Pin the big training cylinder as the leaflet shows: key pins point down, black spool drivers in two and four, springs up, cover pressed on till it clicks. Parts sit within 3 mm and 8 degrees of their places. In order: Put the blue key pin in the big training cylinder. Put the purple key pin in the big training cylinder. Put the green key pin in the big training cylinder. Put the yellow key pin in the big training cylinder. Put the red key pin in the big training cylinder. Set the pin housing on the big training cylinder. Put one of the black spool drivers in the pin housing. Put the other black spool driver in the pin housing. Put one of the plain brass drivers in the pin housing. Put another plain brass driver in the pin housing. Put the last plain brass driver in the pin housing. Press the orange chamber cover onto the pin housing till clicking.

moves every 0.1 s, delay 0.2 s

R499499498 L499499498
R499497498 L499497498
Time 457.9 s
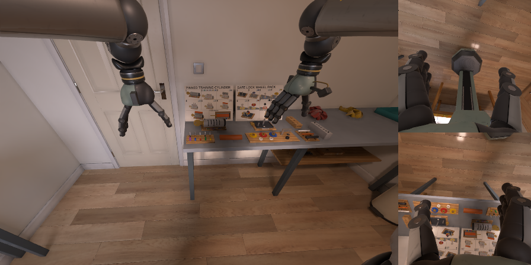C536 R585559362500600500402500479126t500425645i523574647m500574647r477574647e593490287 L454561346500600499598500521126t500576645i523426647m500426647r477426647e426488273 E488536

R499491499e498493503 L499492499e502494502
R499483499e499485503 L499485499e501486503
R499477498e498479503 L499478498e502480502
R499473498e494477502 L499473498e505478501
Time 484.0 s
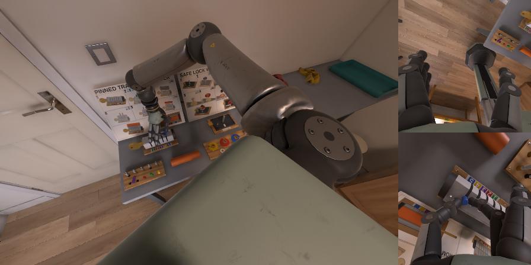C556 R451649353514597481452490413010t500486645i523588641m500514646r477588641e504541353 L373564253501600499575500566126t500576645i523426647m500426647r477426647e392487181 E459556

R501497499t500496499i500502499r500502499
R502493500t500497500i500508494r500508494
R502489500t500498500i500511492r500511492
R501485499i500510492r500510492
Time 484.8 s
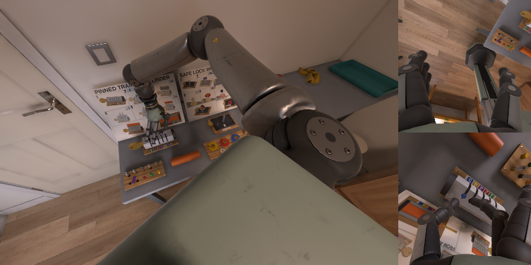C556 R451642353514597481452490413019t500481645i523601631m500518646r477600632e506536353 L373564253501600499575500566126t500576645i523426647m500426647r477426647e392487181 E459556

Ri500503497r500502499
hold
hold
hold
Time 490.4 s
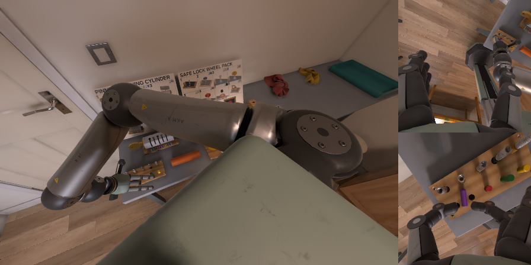C555 R419664291507594534600496492021t500479629i523603629m500518630r477603629e460554305 L373564254501600499575500566126t500576645i523426647m500426647r477426647e392487182 E459556

R502507500e500510499
R501506500e500508498
R501503500
hold
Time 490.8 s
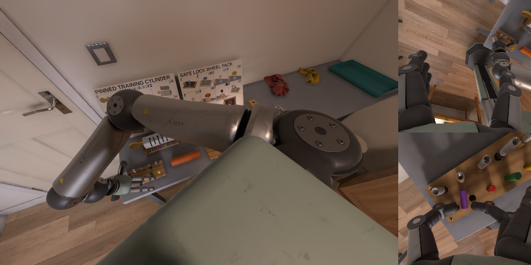C555 R419667291507594534600496492021t500479629i523603629m500518630r477603629e460558305 L373564254501600499575500566126t500576645i523426647m500426647r477426647e392487182 E459556

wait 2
Rt500501500m500499500
R501499500t500504500m500495500
hold
Rt500504500m500495500
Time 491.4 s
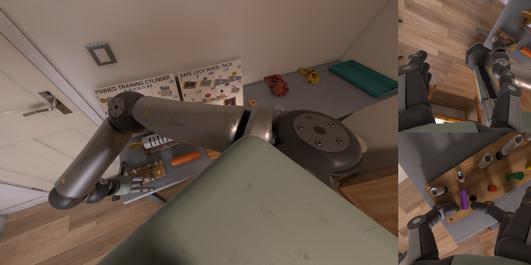C555 R419668291506594534600496492018t500480628i523603629m500517630r477603629e460558305 L373564254501600499575500566126t500576645i523426647m500426647r477426647e392487182 E459556

Rt500504500m500495500
Rt500498500m500495500
R502499500t500498500m500495500
Rt500499500m500499500
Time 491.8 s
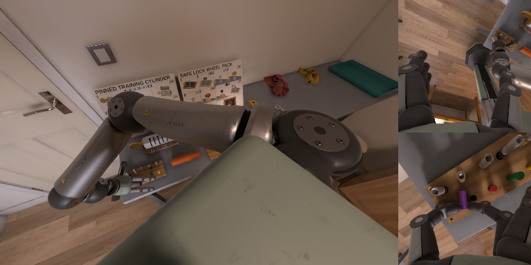C555 R419668291506594534600496492010t500483629i523603629m500511631r477603629e460558305 L373564254501600499575500566126t500576645i523426647m500426647r477426647e392487182 E459556

Rt500503499i500498501m500498498r500498502
R501498500t500505498i500495504m500496497r500494505
R501495500t500505498i500494505m500494497r500494505
R502492500t500506498i500494505m500493497r500494505
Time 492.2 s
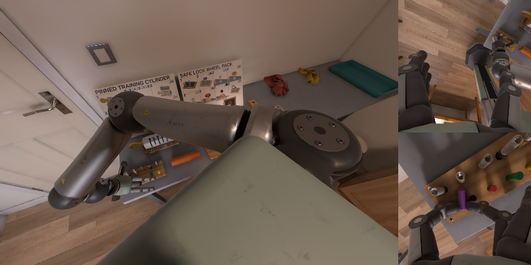C555 R419668291506594534600496492008t500483628i523600631m500509630r477601631e460558305 L373564254501600499575500566126t500576645i523426647m500426647r477426647e392487182 E459556

R502490500i500494505r500494505
R502489500i500493505r500493505
R501483500t500505498i500493504m500492496r500493505
R501477500i500493504r500493504
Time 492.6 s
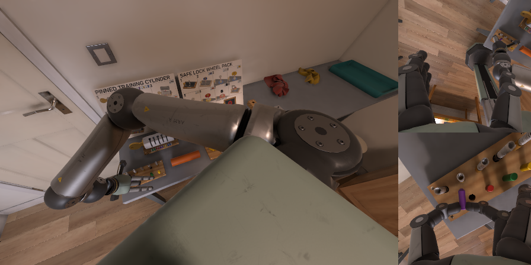C555 R419664291506594534600496492006t500485629i523593637m500509630r477593637e460555306 L373564254501600499575500566126t500576645i523426647m500426647r477426647e392487182 E459556

R502475500i500493504r500493504
R502476500i500493504r500494503e500482501 Le500500502
R501485500i500493504r500494503e499486499
Ri500494503r500495503
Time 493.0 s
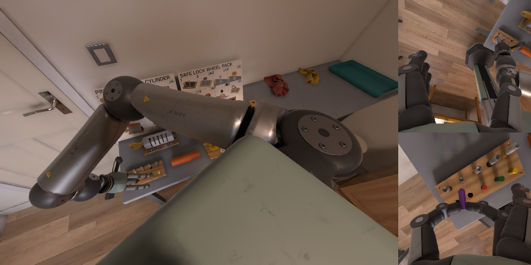C555 R419654291506594534600496492006t500485629i523584642m500508630r477585642e461548308 L373564254501600499575500566126t500576645i523426647m500426647r477426647e392487181 E459556

Rr500495502
hold
R502499501499501500500
R503497504496506500500e503492507
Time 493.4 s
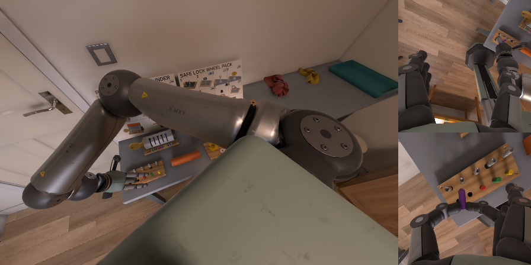C555 R419653291506594534600496492006t500485629i523579645m500508630r477578645e461547308 L373565254501600499575500566126t500576645i523426647m500426647r477426647e392487182 E459556

R503494507492512501500e507488515
R503493510490515502500
R504494510490516503500e514494526
R504495510490516504500e515492525
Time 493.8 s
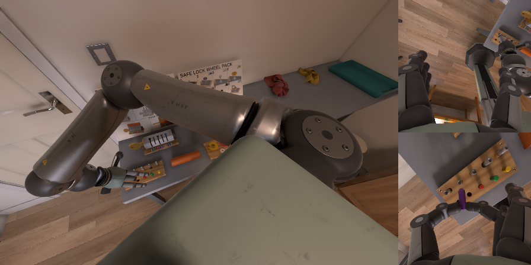C555 R420651294509597523597496478006t500485629i523578645m500508630r477578645e464544314 L373565254501600499575500566126t500576645i523426647m500426647r477426647e392487182 E459556

R504494510490515504500
R504494509490515504500
R506495510491515505500
R507493515491515505500
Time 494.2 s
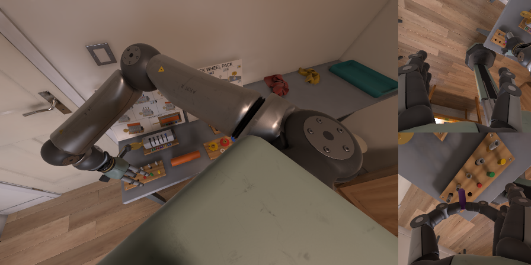C555 R421649297507600506590496456006t500485629i523578645m500508630r477578645e471542326 L373564254501600499575500566126t500576645i523426647m500426647r477426647e392487181 E459556

R508492519491515506500
R509492522492515507500
R509493521492514507500
R509494521492515507500
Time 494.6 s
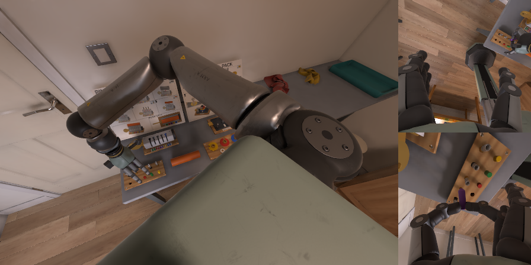C555 R423646305498600493578497437006t500485629i523578645m500508630r477578645e485543341 L373564254501600499575500566126t500576645i523426647m500426647r477426647e392487181 E459556

R509494521493515507500
R509494521493515508500
R510494521493515509500
R510494521494515509500
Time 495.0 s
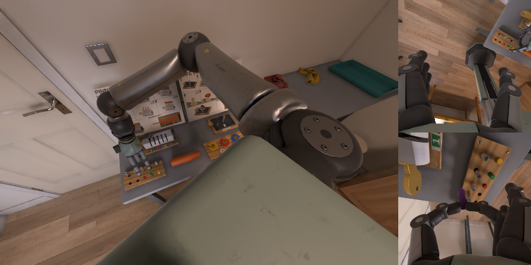C555 R426643314484597484561497421006t500485629i523578645m500508630r477578645e502546352 L373564253501600499575500566126t500576645i523426647m500426647r477426647e392487181 E459556

R510494521495515509500
R509494520496514509500
R509494520496515509500
R509494520496515510500
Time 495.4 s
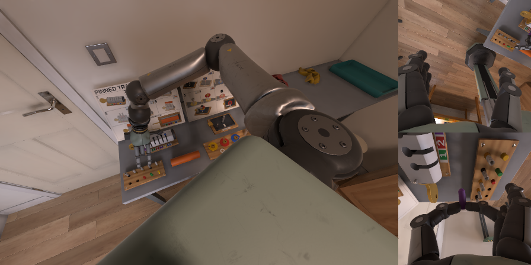C556 R430641323467593482543497410006t500485629i523578645m500508630r477578645e520550359 L373564253501600499575500566126t500576645i523426647m500426647r477426647e392487181 E459556

R509495520497515510500
R509495520498515510500
R509495519498515510500
R509497519499515511500
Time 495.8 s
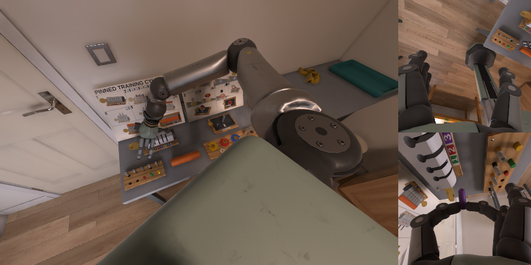C556 R433638333450586487521497402006t500485629i523578645m500508630r477578645e537554361 L373564253501600499575500566126t500576645i523426647m500426647r477426647e392487181 E459556

R509499518500515511500
R508501514500515511500
R506501510500515511500
R505502507501515510500
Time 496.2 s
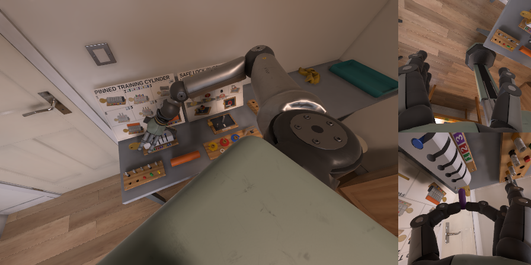C556 R436638341435576499498498400006t500485629i523578645m500508630r477578645e552559360 L373564253501600499575500566126t500576645i523426647m500426647r477426647e392487181 E459556

R504502505502515510500
R503502503503515511500
R504502503503515511500
R504502503503515510500
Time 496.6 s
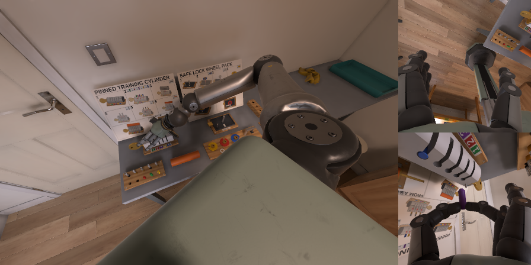C556 R437639344426565517476498403006t500485629i523578645m500508630r477578645e559566358 L373564253501600499575500566126t500576645i523426647m500426647r477426647e392487181 E459556

R503503504504515510500e499520495
R503503503505515510500
R503503503506515510500
R503503504506515510500
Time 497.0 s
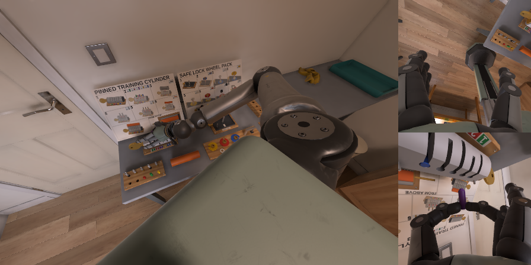C556 R438640347424553537455498411006t500485629i523578645m500508630r477578645e560575355 L373564253501600499575500566126t500576645i523426647m500426647r477426647e392487181 E459556

R503503504506514509500
R502502502504510505500
R501500501502504502500
hold
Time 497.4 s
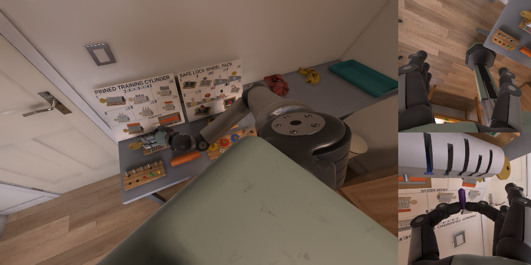C555 R440642349428542555439498421006t500485629i523578645m500508630r477578645e553587351 L373564254501600499575500566126t500576645i523426647m500426647r477426647e392487181 E459556

hold
hold
hold
R500499498
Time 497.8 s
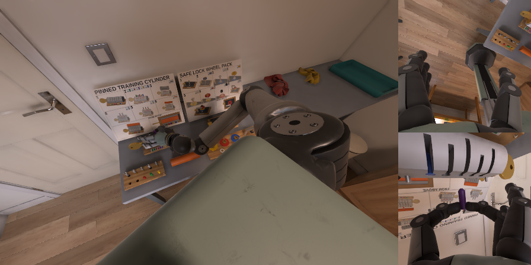C555 R440641349428541556438498421006t500485629i523578645m500508630r477578645e552588351 L373564254501600499575500566126t500576645i523426647m500426647r477426647e392487181 E459556

R499498498
hold
hold
hold
R502504500t500506497i500499500
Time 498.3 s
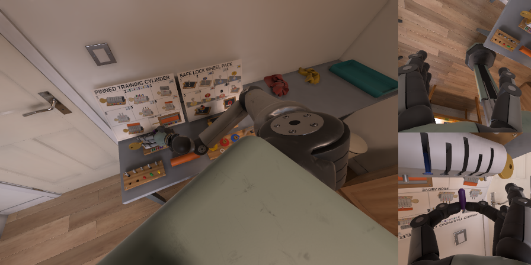C555 R439641349428541556438498421006t500485629i523578645m500508630r477578645e552588351 L373564254501600499575500566126t500576645i523426647m500426647r477426647e392487181 E459556

R502508500
R502509500
R502508500e497501500
R502508499
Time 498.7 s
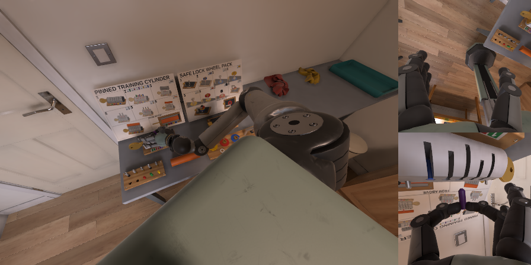C555 R440644349428541556438498421006t500485629i523577645m500509630r477578645e552589350 L373564254501600499575500566126t500576645i523426647m500426647r477426647e392487181 E459556

R502506499
R501505499
R501505499
R501505499
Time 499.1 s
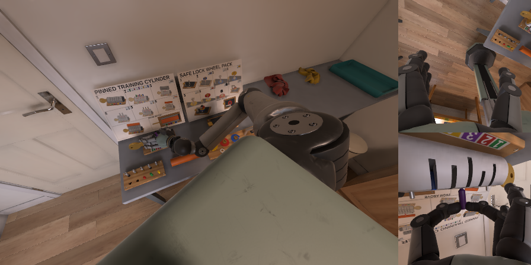C555 R440647349428541556438498421006t500485629i523577645m500509630r477578645e551590350 L373564254501600499575500566126t500576645i523426647m500426647r477426647e392487181 E459556

R501506499
R501506499
R501505499
hold
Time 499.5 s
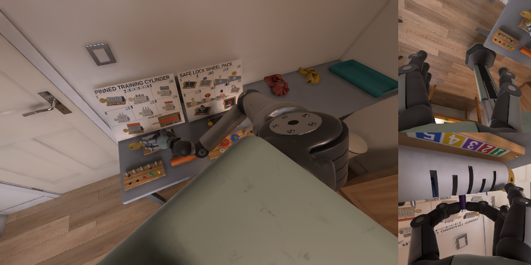C555 R440650349428541556438498421006t500485629i523577645m500509630r477578645e550591349 L373564254501600499575500566126t500576645i523426647m500426647r477426647e392487181 E459556

hold
hold
Rt500503498m500496498
R501498499t500500499m500499500
Rt500499500m500501500
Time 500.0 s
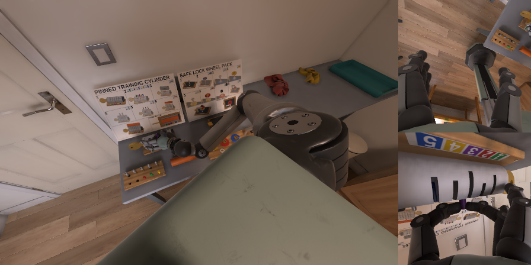C555 R440651349428541556438498421006t500485629i523577645m500509631r477578645e550592349 L373564254501600499575500566126t500576645i523426647m500426647r477426647e392487181 E459556

Rt500499500
Rt500498500m500502500
Rt500498500i500503499m500503500r500503499
Rt500495500i500514493m500507500r500512494
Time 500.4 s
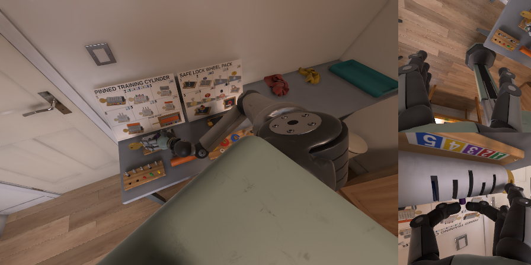C555 R440650349428541556438498421008t500484629i523577645m500510631r477578645e550592349 L373564254501600499575500566126t500576645i523426647m500426647r477426647e392487181 E459556

Rt500495500i500517491m500508500r500514492
Rt500497500i500515490r500513492
R501498500t500499500i500510492r500513491
R501493500i500508493r500510493
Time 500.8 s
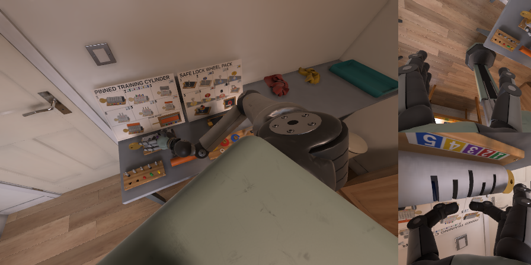C555 R440650349428541556438498421020t500480628i523593637m500517631r477591638e550592349 L373564254501600499575500566126t500576645i523426647m500426647r477426647e392487181 E459556

R501486499i500506495r500507494
R501478499i500504497
R500474499r500502498e502488506
R500483499r500504497
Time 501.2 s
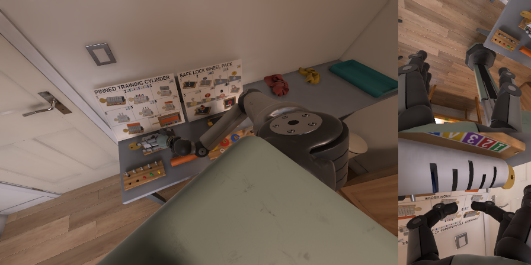C556 R440645349428541556438498421021t500479628i523602630m500518631r477600631e552589350 L373564254501600499575500566126t500576645i523426647m500426647r477426647e392487181 E459556

hold
Rr500502498
hold
hold
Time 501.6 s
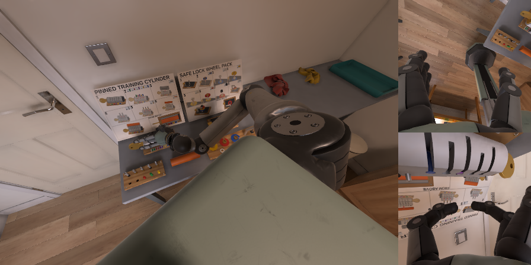C555 R440641349428541556438498421021t500479629i523602629m500518631r477603629e552587352 L373564254501600499575500566126t500576645i523426647m500426647r477426647e392487181 E459556

hold
R502500499
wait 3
Rt500498503m500502502
Rt500487512m500514511
Rt500469518m500534517
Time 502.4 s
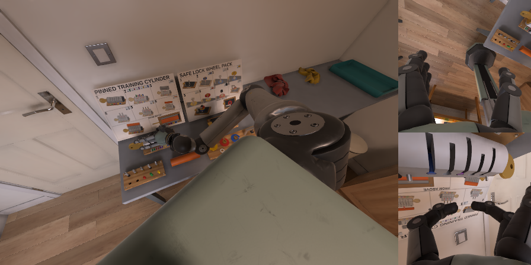C555 R440641349428541556438498421022t500479629i523602629m500519631r477603629e552587351 L373564254501600499575500566126t500576645i523426647m500426647r477426647e392487181 E459556

Rt500456514m500542513
Rt500460506m500536505
Rt500472499m500524499
Rt500486497
